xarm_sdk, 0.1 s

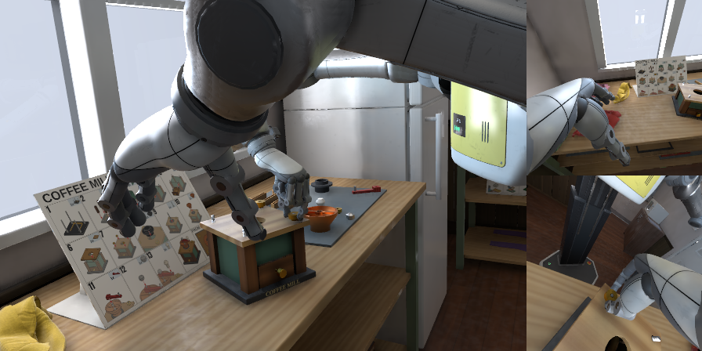R 457 -140 157, 0 -1 -100, -71 71 -1, 10, tips 16 33 134, 17 69 135, 7 48 68, -11 46 60. L 582 418 343, -9 -50 -86, -94 33 -10, 104, tips 9 10 133, 25 -112 135, 6 -113 135, -11 -113 131. Base. Camera 514 845 473, 0 -97 -23, -100 2 -8
right.set_servo_cartesian([457.1, -140.3, 156.6, -179.6, -0.6, -135.0])
right.set_gripper_position(80)
right.move_thumb(15.6, 32.6, 133.7)
right.move_index(16.9, 68.6, 135.3)
right.move_middle(7.3, 48.5, 67.8)
right.move_ring(-10.7, 46.4, 60.0)
left.set_servo_cartesian([582.0, 418.4, 342.5, -173.5, -30.2, -112.9])
left.set_gripper_position(850)
left.move_thumb(8.8, 9.9, 133.1)
left.move_index(24.9, -112.5, 134.8)
left.move_middle(6.5, -112.6, 135.3)
left.move_ring(-11.3, -113.1, 131.3)
base.move(0.0, 0.0, 0.0)

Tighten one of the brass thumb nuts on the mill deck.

right.set_servo_cartesian([457.4, -140.5, 156.0, -179.8, -0.2, -163.5])
right.set_gripper_position(0)
right.move_thumb(16.5, 44.7, 129.8)
right.move_index(18.4, 55.2, 131.6)
right.move_middle(7.2, 48.5, 67.8)
right.move_ring(-10.7, 46.0, 60.2)
left.set_servo_cartesian([582.2, 418.7, 342.2, -173.6, -30.2, -112.9])
